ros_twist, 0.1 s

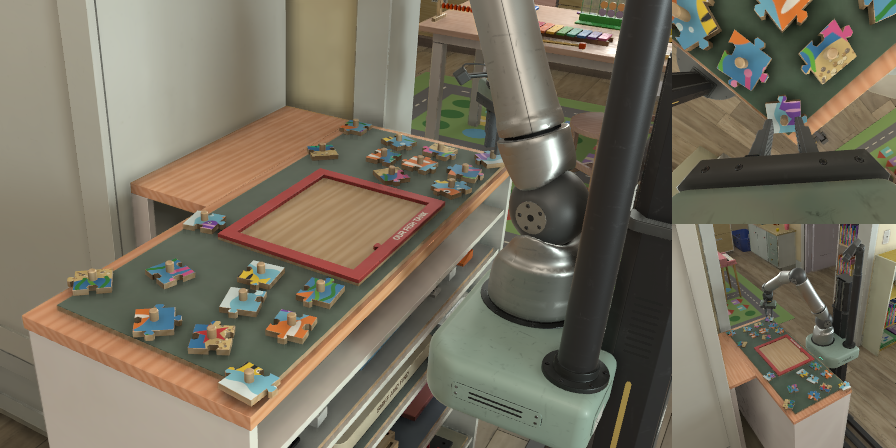R 256 -368 47, 0 0 -100, 76 -65 0, 30. Base. Camera -223 1082 643, 44 -77 -46, -86 -51 3

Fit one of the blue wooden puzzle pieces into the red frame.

twist: {linear: {x: -0.003, y: -0.003, z: -0.021}, angular: {x: 0.00, y: 0.00, z: 0.00}}
gripper: {position: 0.030}
cmd_vel: {linear: {x: 0.000, y: 0.000}, angular: {z: 0.00}}
